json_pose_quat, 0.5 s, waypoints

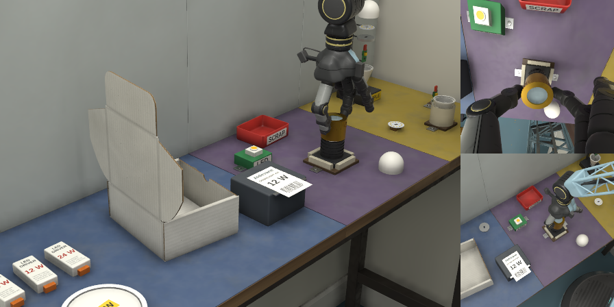R 529 -73 112, -1 -1 -100, -32 -95 1, 50, tips 0 -38 175, 30 111 168, 0 36 178, -30 112 167. Camera 198 1558 820, 31 -85 -44, -94 -34 1
{"arm": {"position": [0.529, -0.073, 0.112], "rotation": [0.006, 0.987, -0.162, -0.006], "gripper": 0.050, "thumb": [0.000, -0.038, 0.175], "index": [0.030, 0.111, 0.168], "middle": [0.000, 0.036, 0.178], "ring": [-0.030, 0.112, 0.167]}}

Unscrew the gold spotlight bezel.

{"arm": {"position": [0.529, -0.073, 0.113], "rotation": [0.003, 0.956, 0.294, -0.006], "gripper": 0.035, "thumb": [0.000, -0.013, 0.168], "index": [0.030, 0.107, 0.170], "middle": [0.000, -0.001, 0.164], "ring": [-0.030, 0.097, 0.175]}}
